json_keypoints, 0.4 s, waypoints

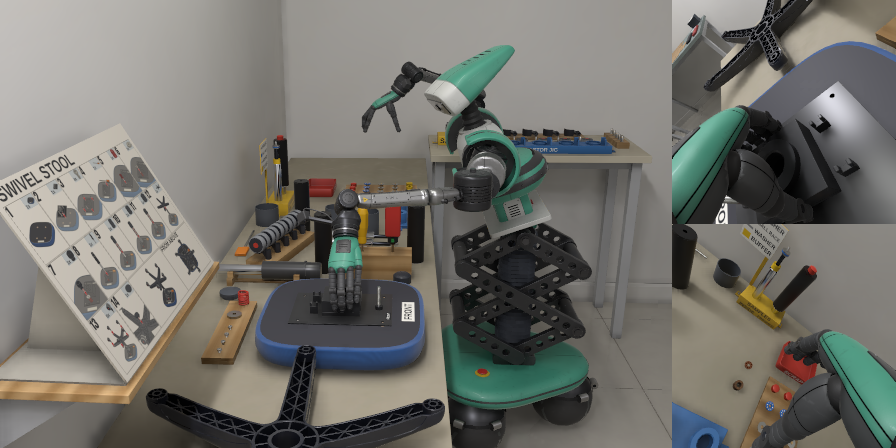R 427 -264 283, 0 0 -100, 100 0 0, 96, tips 15 -12 123, 21 106 124, 4 106 125, -13 107 122, -28 104 102. L 486 744 91, -3 3 -100, 0 -100 -3, 80, tips 15 3 125, 21 -92 125, 4 -93 126, -12 -93 122, -28 -92 108. Base. Camera 335 2234 777, 10 -94 -32, -100 -10 -2
{"right": {"points": [426.8, -264.1, 402.8, 368.6, -264.2, 283.0, 484.6, -264.2, 282.7], "thumb": [14.9, -12.0, 123.1], "index": [21.1, 105.6, 124.2], "middle": [3.9, 106.3, 125.3], "ring": [-12.6, 106.7, 121.6], "little": [-28.2, 104.3, 102.2]}, "left": {"points": [489.6, 741.1, 210.7, 486.1, 694.5, 89.4, 485.8, 794.5, 92.3], "thumb": [15.1, 2.7, 125.0], "index": [21.2, -92.0, 125.4], "middle": [4.0, -92.6, 125.7], "ring": [-12.2, -92.7, 121.9], "little": [-27.7, -91.8, 108.3]}, "base": [0.0, 0.0, 0.000]}

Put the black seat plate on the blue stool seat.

{"right": {"points": [425.7, -265.6, 403.6, 367.7, -265.5, 283.6, 483.7, -265.5, 283.6]}, "left": {"points": [487.7, 745.1, 214.4, 484.5, 704.8, 93.7, 484.3, 789.5, 95.2], "thumb": [15.7, -48.4, 119.9], "index": [20.1, -62.2, 122.4], "middle": [4.5, -76.8, 124.3], "ring": [-11.9, -84.7, 122.0], "little": [-27.9, -92.7, 108.4]}, "base": [0.3, -0.6, 0.000]}
